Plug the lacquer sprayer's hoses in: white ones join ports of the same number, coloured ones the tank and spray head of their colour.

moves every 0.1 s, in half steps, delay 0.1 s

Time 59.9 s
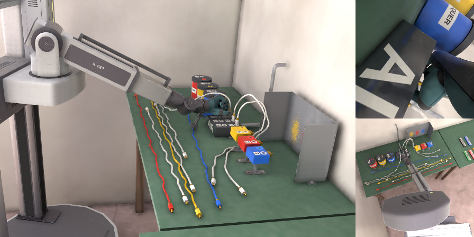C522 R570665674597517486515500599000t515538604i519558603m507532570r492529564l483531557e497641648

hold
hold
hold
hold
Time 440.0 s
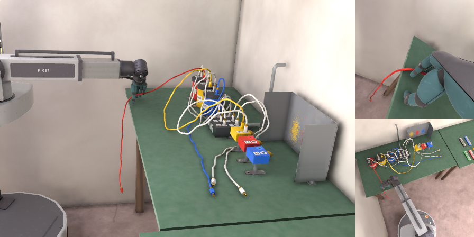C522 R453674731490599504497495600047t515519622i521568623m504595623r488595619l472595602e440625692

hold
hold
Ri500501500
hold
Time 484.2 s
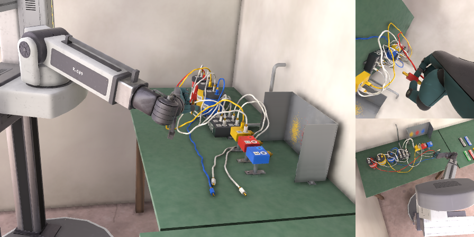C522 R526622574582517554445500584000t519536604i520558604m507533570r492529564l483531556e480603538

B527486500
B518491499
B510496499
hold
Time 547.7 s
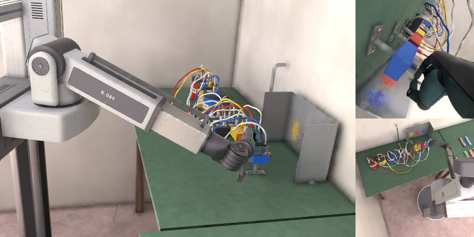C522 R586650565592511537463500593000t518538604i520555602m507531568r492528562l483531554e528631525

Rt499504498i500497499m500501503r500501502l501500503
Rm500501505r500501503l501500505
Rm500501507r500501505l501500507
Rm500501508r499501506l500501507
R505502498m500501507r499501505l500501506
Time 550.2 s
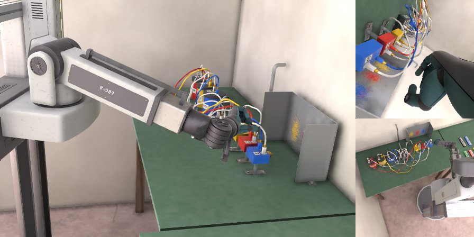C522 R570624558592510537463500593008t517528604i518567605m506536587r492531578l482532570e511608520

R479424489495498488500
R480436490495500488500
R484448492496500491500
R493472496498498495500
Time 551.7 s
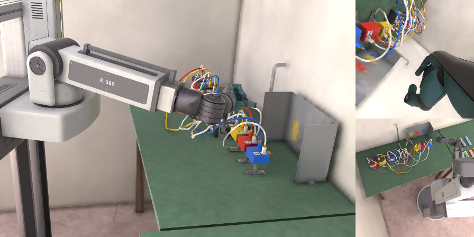C522 R565608556593504538462507592008t517528604i518567605m506536587r492531578l482532570e506596519

done
